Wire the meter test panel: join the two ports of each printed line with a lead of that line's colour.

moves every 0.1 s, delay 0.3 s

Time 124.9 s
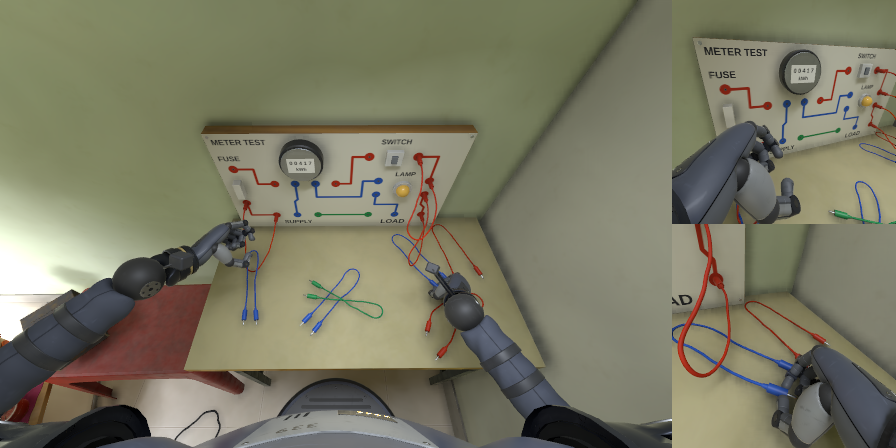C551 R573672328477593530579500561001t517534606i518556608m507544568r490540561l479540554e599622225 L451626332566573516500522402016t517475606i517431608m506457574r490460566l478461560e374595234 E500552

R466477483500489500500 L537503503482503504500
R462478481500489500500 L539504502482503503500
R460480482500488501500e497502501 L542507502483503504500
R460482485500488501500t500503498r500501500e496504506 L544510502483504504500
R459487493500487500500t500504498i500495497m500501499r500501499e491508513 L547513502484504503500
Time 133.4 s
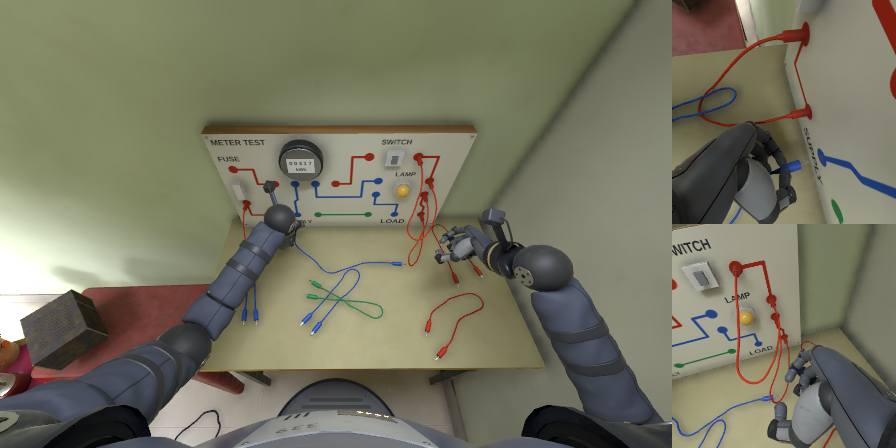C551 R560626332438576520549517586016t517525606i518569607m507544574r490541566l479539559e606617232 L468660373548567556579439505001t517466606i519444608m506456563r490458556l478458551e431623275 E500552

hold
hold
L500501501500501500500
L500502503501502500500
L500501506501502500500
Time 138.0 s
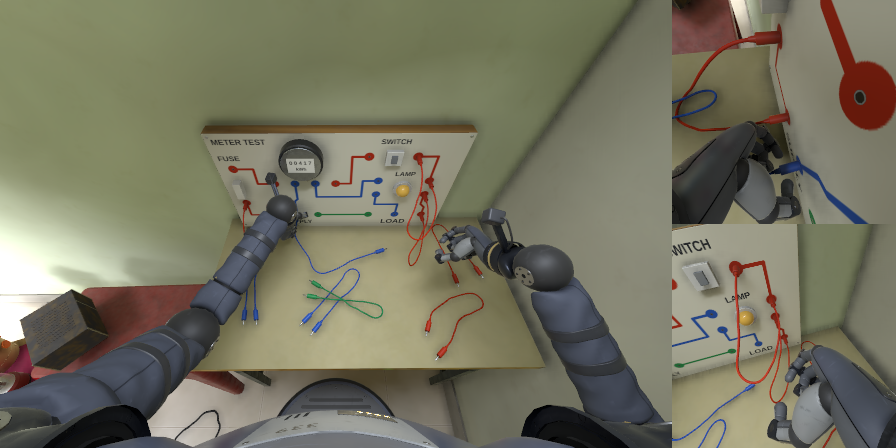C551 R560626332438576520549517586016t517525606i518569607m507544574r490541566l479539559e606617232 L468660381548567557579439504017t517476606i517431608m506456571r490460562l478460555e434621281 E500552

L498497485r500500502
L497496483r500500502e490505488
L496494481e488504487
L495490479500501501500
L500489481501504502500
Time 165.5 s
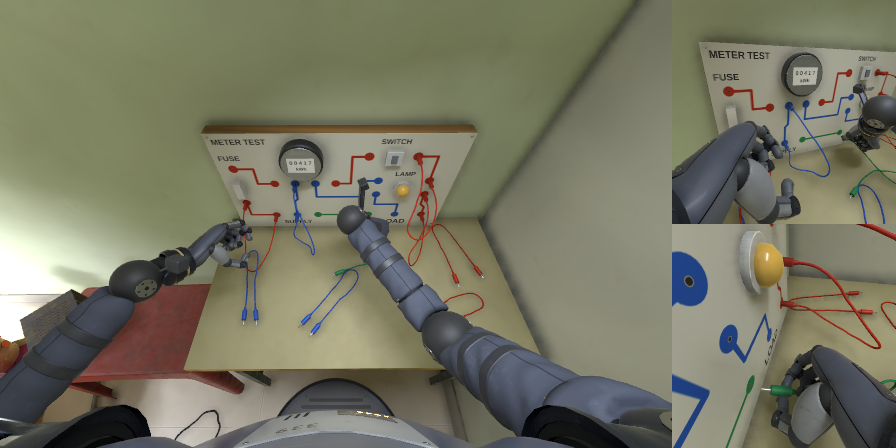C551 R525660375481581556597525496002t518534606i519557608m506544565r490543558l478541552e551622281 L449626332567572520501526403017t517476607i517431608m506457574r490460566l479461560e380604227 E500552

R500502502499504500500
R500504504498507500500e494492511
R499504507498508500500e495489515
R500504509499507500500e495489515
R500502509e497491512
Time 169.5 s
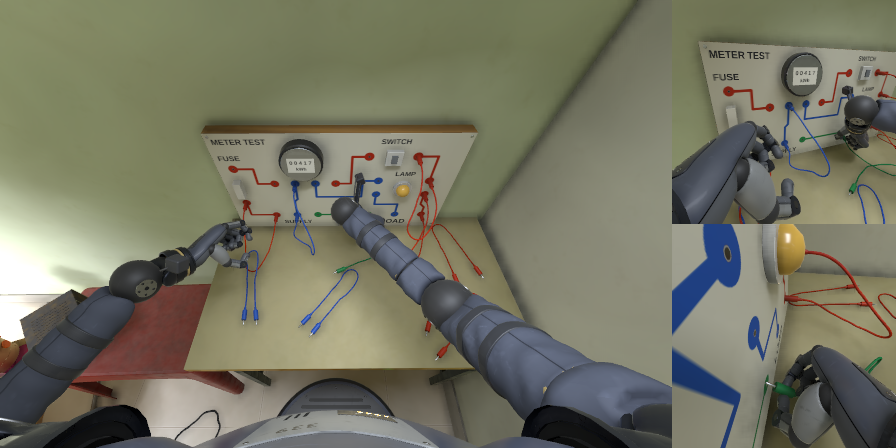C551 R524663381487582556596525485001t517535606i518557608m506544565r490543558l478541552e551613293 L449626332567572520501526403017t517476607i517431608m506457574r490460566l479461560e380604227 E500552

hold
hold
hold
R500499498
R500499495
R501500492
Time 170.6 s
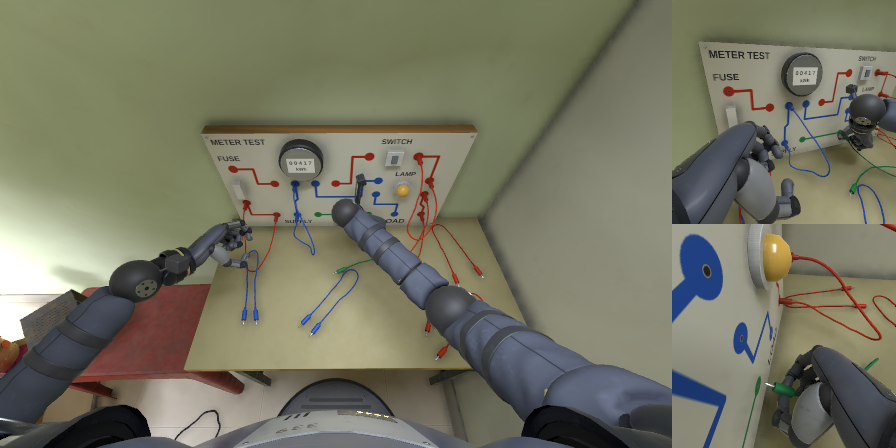C551 R525662378487582556596525486001t517535606i518557608m506544565r490543558l478541552e553615291 L449626332567572520501526403017t517476607i517431608m506457574r490460566l479461560e380604227 E500552

hold
hold
R500504501499500500500
R499507503
R499507506
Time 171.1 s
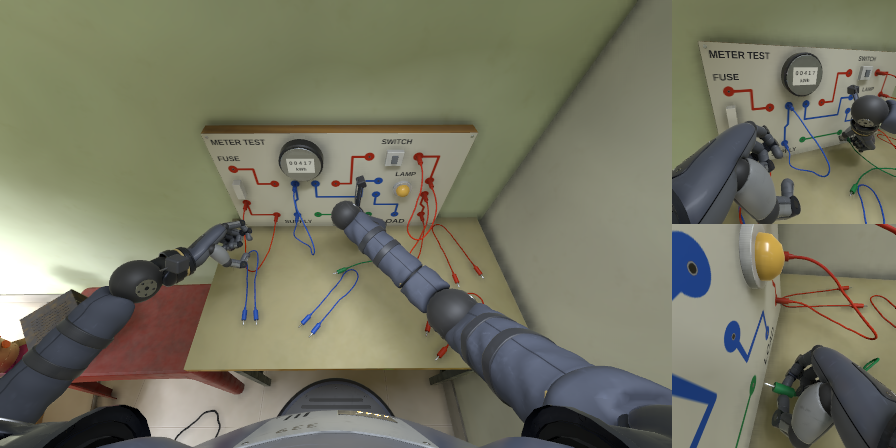C551 R525662376487582556596525485001t517535606i518557608m506544565r490543558l478541552e554616289 L449626332567572520501526403017t517476607i517431608m506457574r490460566l479461560e380604227 E500552

R499506508499500500500
R499503508
R500500507
R501498505
R501496503
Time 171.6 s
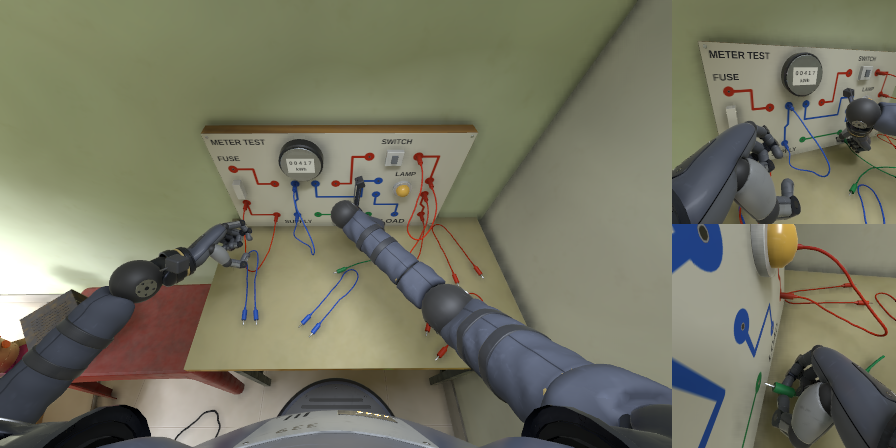C551 R524665379487583554596525485001t517535606i518557608m506544565r490543558l478541552e551614291 L449626332567572520501526403017t517476607i517431608m506457574r490460566l479461560e380604227 E500552

R501494501
R502493501t500504498
R502494501t501505498i501495498r499500499
R501496501i501494497m500501499l500500499
R501497502t502506498i501493496r500500498
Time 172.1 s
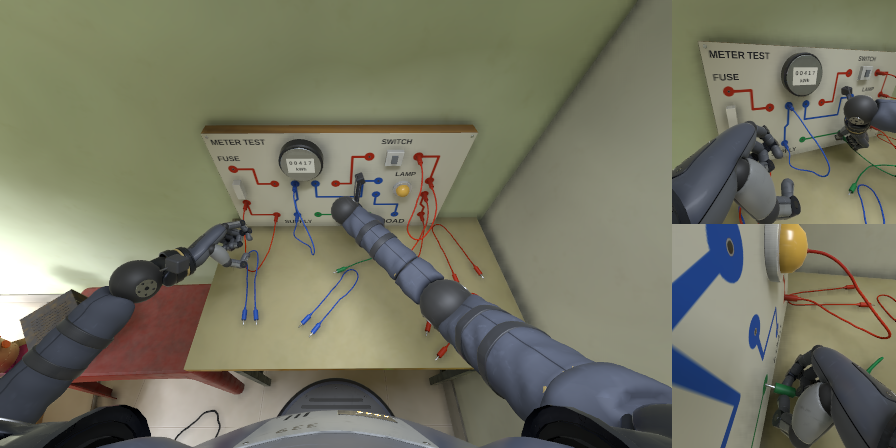C551 R524664381487583554596525485001t517535606i518557608m506544565r490543558l478541552e550613293 L449626332567572520501526403017t517476607i517431608m506457574r490460566l479461560e380604227 E500552

Rt502507498i501492496m500501498
Rt502508497r500501499
hold
hold
R501498499i502492495
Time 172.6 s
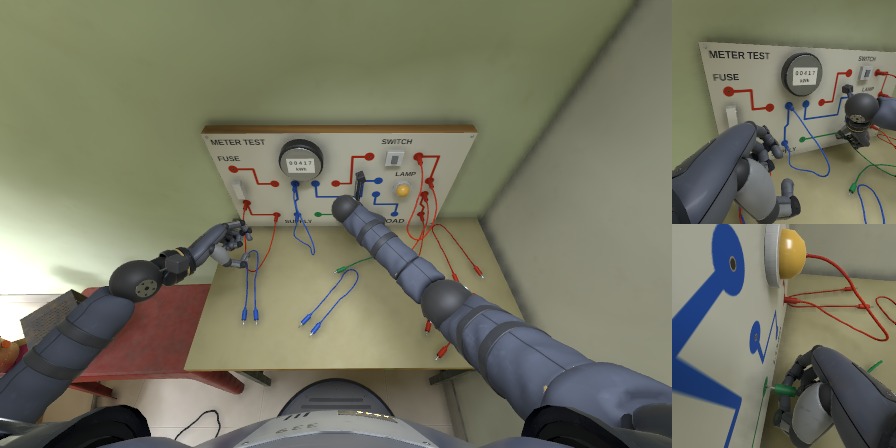C551 R525662381487583554596525485000t516536606i518556608m506545563r490543556l478541551e551613293 L449626332567572520501526403017t517476607i517431608m506457574r490460566l479461560e380604227 E500552

R501498497
R501499493
R500500490t502506498i501493497l501500499
R500500490t501504499i500495498
R500501493t501503499i500496498m500499501l501500500
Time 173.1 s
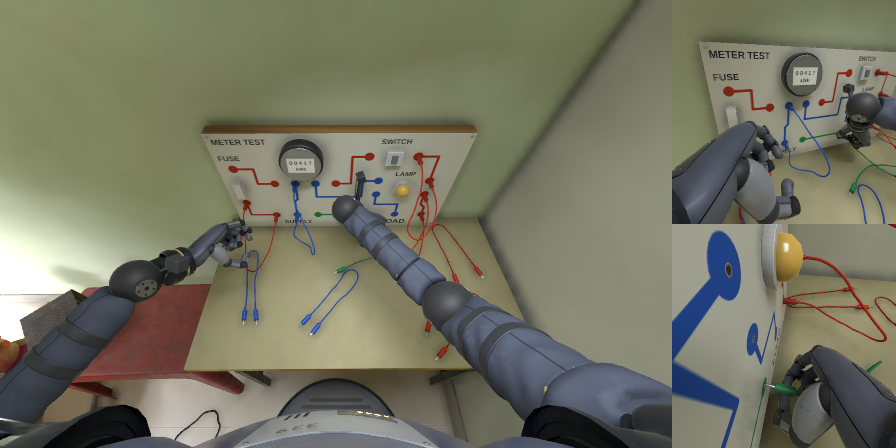C551 R525662380487583554596525485000t517536605i519556608m506545563r490543556l478541551e551614292 L449626332567572520501526403017t517476607i517431608m506457574r490460566l479461560e380604227 E500552

R500501497m500499502r500499501l500500501
R500500499
Rr500499501l500500501
hold
R500500500
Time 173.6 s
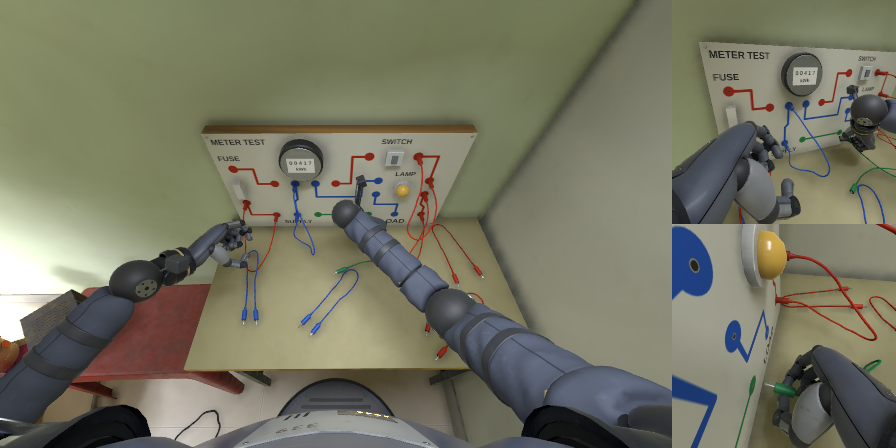C551 R525662376487583554596525485000t517535606i519556608m506544563r490543556l478541551e553616290 L449626332567572520501526403017t517476607i517431608m506457574r490460566l479461560e380604227 E500552

R500501502501499500500
R499501504501498500500e504498502
R500502506501496500500e505497503
R500502508502495500500
R500502508
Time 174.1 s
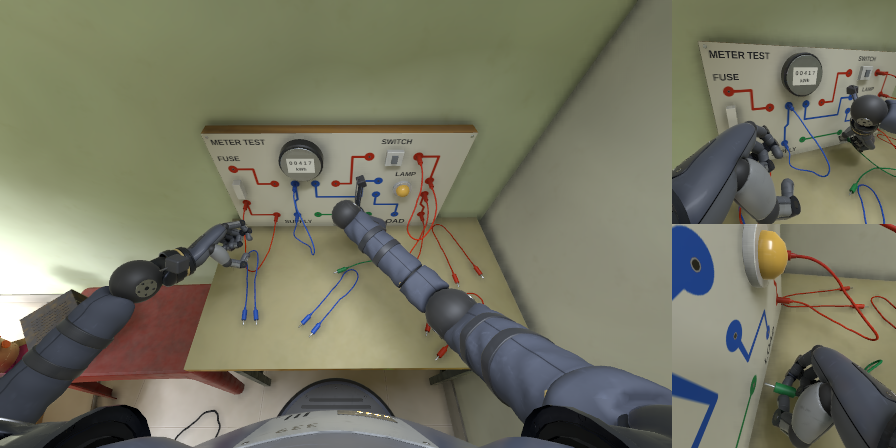C551 R525662377486583555596525486000t517535606i519556608m506544564r490542557l478541552e553616289 L449626332567572520501526403017t517476607i517431608m506457574r490460566l479461560e380604227 E500552

R500501507501498500500
R499498506
R500498504
R501496504m500500501
R501496504t501505498i501494497m500501500
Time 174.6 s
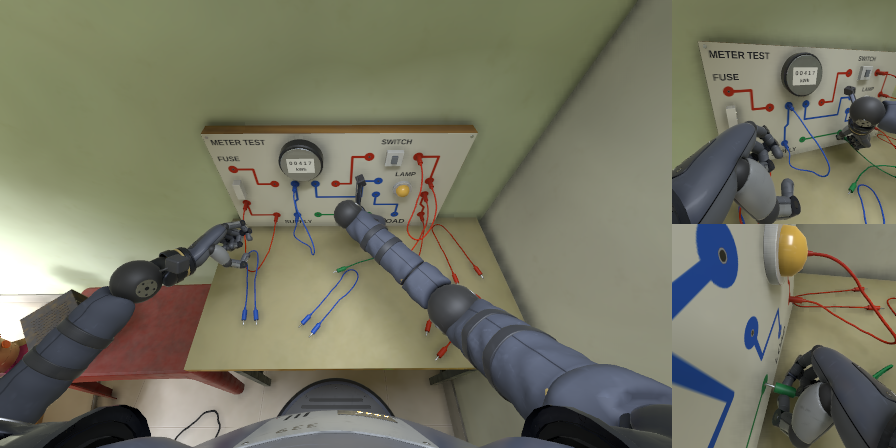C551 R525663381483582555597525493000t517535606i519556608m506544564r490542557l478541552e554615291 L449626332567572520501526403017t517476607i517431608m506457574r490460566l479461560e380604227 E500552

Rm500500499r500501499
Rt501504498l500500499
Ri501496498m500500499
hold
Rt500504499r500500499
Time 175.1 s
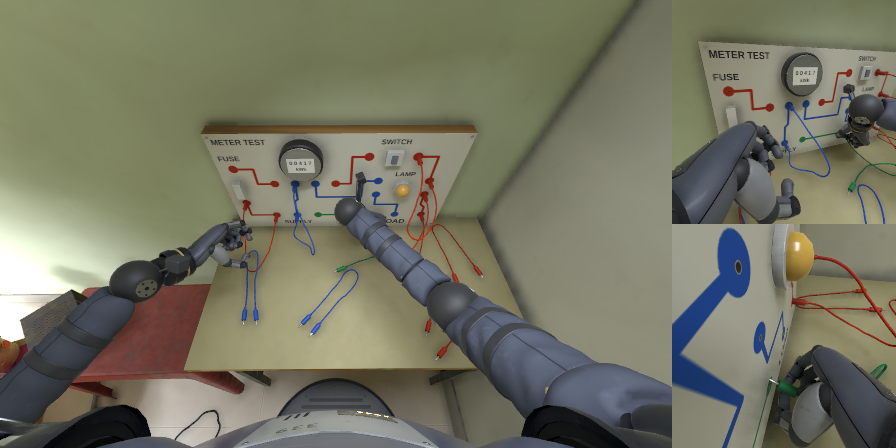C551 R525662382483581556597525493000t517538605i519553607m506545564r490543557l478541552e554614292 L449626332567572520501526403017t517476607i517431608m506457574r490460566l479461560e380604227 E500552

Ri500497499
Rt500504499
Ri500497499
hold
Ri501496498
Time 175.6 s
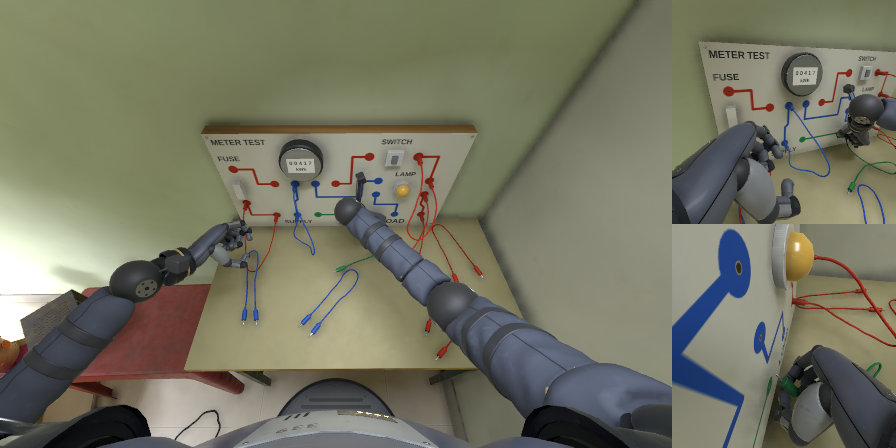C551 R525662382483581556597525493000t518540605i519551606m506545563r490543556l478541551e554614292 L449626332567572520501526403017t517476607i517431608m506457574r490460566l479461560e380604227 E500552

R500500498t501504498
R500500495
R501500492t500504498
R501500490t500502499i500498499
R500500491m500500501r500500501l501500501
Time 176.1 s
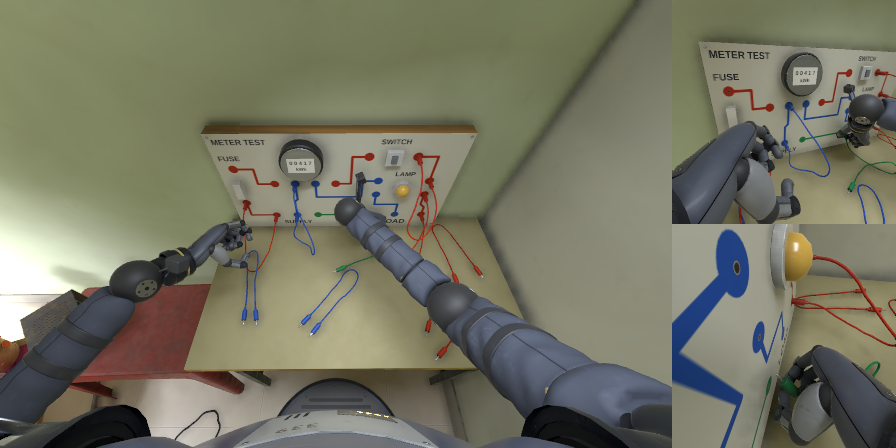C551 R525662381483581556596525493000t518540605i520551607m506545563r490543556l478541551e554614292 L449626332567572520501526403017t517476607i517431608m506457574r490460566l479461560e380604227 E500552

R500500493
Rt500503499m500500502
Rt500504499i500497499m500500501
Ri501496498
Rt501504498m500500499r500500499
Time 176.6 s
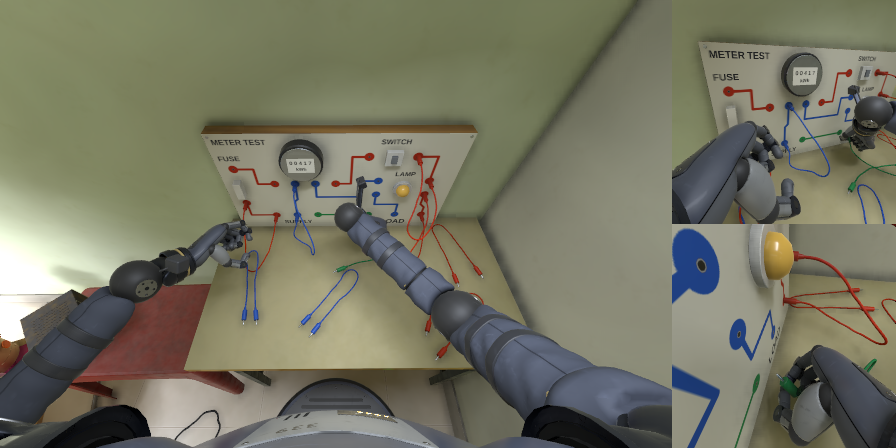C551 R525662377483581556596525493000t518539605i519551607m506545563r490543557l478541552e556617289 L449626332567572520501526403017t517476607i517431608m506457574r490460566l479461560e380604227 E500552

Rt501505498l500500499
R500502497499498499500
R500505495499495496500m500500499
R501508491499492493500t500503499i500497499
R500511488498489491500m500500501r500500501l501500501
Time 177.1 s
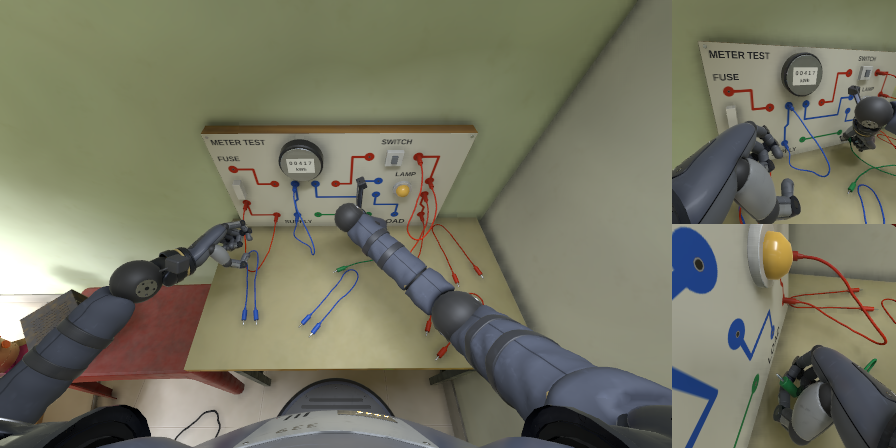C551 R525662377483581556597525493000t518540606i520551607m506545563r490543556l478541552e556617289 L449626332567572520501526403017t517476607i517431608m506457574r490460566l479461560e380604227 E500552

R500513487497488490500
R500513487497488489500
R500513488498488490500m500499501l500500501
R500513490498490492500r500499501e508502497
R500512493499494495500m500500501
